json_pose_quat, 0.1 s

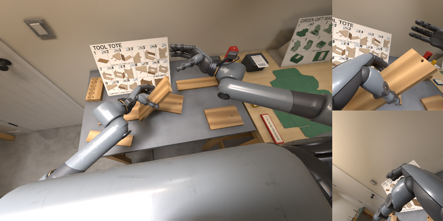R 508 -113 362, -1 100 0, 100 1 0, 96, tips 17 -11 123, 28 100 125, 6 105 125, -18 105 121. L 439 -8 212, 2 -82 -58, -100 -3 1, 75, tips 17 -1 125, 28 -92 125, 6 -93 125, -17 -93 121. Base. Head -9 62. Camera 114 -10 698, 46 -7 -89, -16 -99 0
{"right": {"position": [0.508, -0.113, 0.362], "rotation": [0.501, -0.499, -0.502, -0.498], "gripper": 0.096, "thumb": [0.017, -0.011, 0.123], "index": [0.028, 0.100, 0.125], "middle": [0.006, 0.105, 0.125], "ring": [-0.018, 0.105, 0.121]}, "left": {"position": [0.439, -0.008, 0.212], "rotation": [0.325, 0.639, -0.616, 0.327], "gripper": 0.075, "thumb": [0.017, -0.001, 0.125], "index": [0.028, -0.092, 0.125], "middle": [0.006, -0.093, 0.125], "ring": [-0.017, -0.093, 0.121]}, "base": [0.000, 0.000, 0.000], "head": [-0.159, 1.089]}

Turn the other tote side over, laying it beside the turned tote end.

{"right": {"position": [0.507, -0.113, 0.362], "rotation": [0.501, -0.499, -0.502, -0.499], "index": [0.029, 0.104, 0.124], "ring": [-0.017, 0.105, 0.121]}, "left": {"position": [0.421, -0.025, 0.184], "rotation": [0.272, 0.665, -0.640, 0.273], "gripper": 0.060, "thumb": [0.018, -0.033, 0.125], "index": [0.026, -0.070, 0.125], "middle": [0.006, -0.083, 0.124], "ring": [-0.017, -0.087, 0.121]}}
